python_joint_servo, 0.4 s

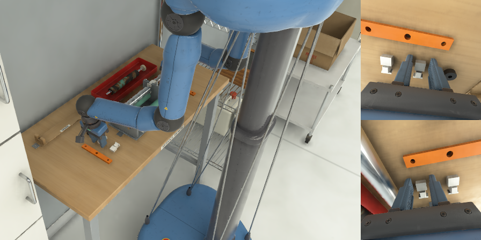R joints 11 -6 88 12 -84 -102, 383 -229 837, 0 21 -98, -100 1 0, 34. L joints 11 -4 86 12 -84 -102, 393 226 836, 0 -21 -98, 100 0 0, 34. Torso joints 838. Base. Camera -388 1014 1992, 35 -64 -68, -83 -55 9
right.servo_j([0.197, -0.102, 1.527, 0.211, -1.469, -1.788])
right.gripper.move(0.034)
left.servo_j([0.183, -0.073, 1.495, 0.211, -1.465, -1.776])
left.gripper.move(0.034)
torso.move(0.838)
base.move(0.000, 0.000, 0.000)

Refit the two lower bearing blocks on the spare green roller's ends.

right.servo_j([0.198, -0.103, 1.529, 0.212, -1.470, -1.789])
right.gripper.move(0.012)
left.servo_j([0.184, -0.072, 1.494, 0.211, -1.466, -1.776])
left.gripper.move(0.012)
